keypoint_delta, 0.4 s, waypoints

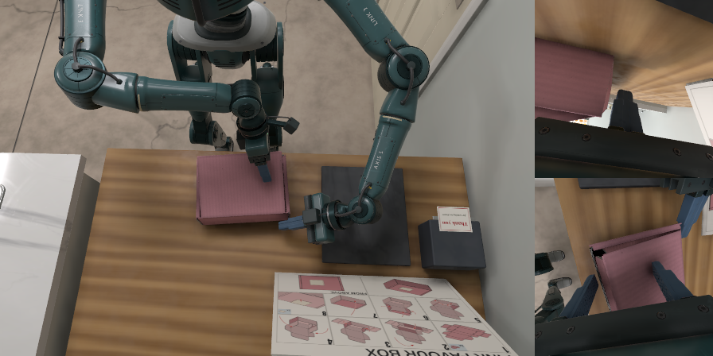R -24 814 315, 17 94 -29, 5 -30 -95, 80. L 21 867 169, -82 56 -5, 5 -1 -100, 0. Base. Camera 920, -2 95 32, 100 3 0

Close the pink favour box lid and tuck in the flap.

R500521496499493530499521532 L580453526520516464516524493 B500500500
